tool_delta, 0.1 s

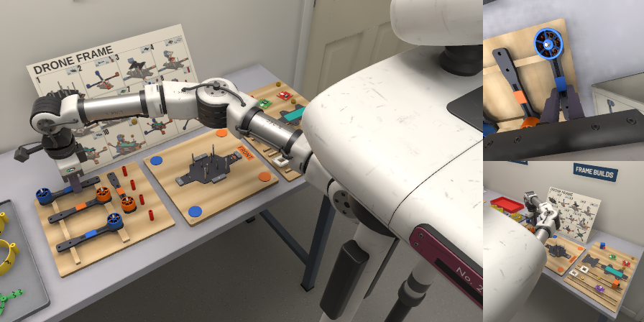R -400 773 690, 0 100 0, -54 0 84, 14. Base. Camera 800, 2 70 71, 100 -2 0

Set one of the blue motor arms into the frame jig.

R500500474500500500486
